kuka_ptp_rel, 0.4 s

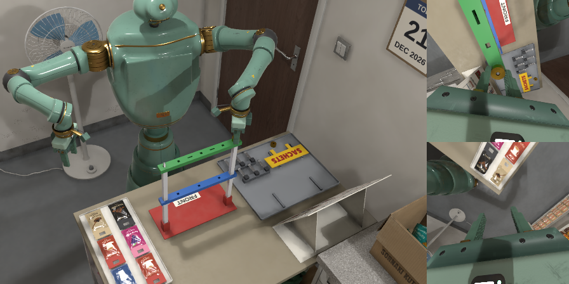R joints 94 76 -83 108 -128 120 -69, 399 -411 352, 1 0 -100, 87 -49 0, 55. L joints 123 26 -121 81 148 -96 140, 520 175 403, 1 1 -100, -91 41 -1, 29. Torso joints 454. Base. Camera 1577 -382 1543, -65 29 -70, 34 94 7

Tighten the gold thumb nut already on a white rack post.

R: PTP_REL {A1 0.01, A2 0.07, A3 0.01, A4 0.08, A5 0.01, A6 0.00, A7 0.01}
L: PTP_REL {A1 -6.55, A2 3.30, A3 11.31, A4 0.74, A5 -4.67, A6 -7.75, A7 -37.22}
L: GRIP(25.6)
